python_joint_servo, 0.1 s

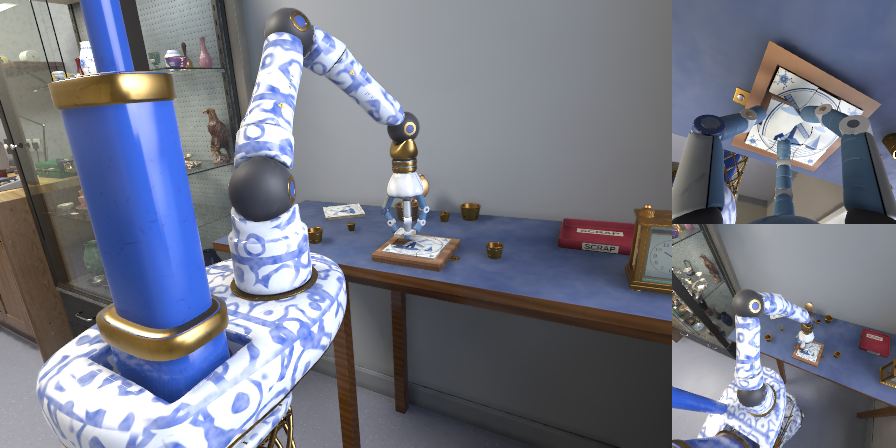R joints -25 34 -46 115 34 45 51, 461 -91 56, 0 0 -100, -5 -100 0, 45, tips 0 -31 146, 26 15 146, -26 15 146. Torso joints 529. Base. Camera -442 -474 399, 79 52 -31, 53 -85 -8
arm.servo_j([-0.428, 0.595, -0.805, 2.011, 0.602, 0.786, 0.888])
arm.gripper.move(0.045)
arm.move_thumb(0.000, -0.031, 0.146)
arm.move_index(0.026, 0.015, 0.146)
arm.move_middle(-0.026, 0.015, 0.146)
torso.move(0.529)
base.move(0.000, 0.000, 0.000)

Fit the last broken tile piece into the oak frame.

arm.servo_j([-0.449, 0.598, -0.810, 2.044, 0.626, 0.761, 0.945])
arm.gripper.move(0.030)
arm.move_thumb(0.000, -0.029, 0.145)
arm.move_index(0.023, 0.013, 0.145)
arm.move_middle(-0.023, 0.013, 0.145)
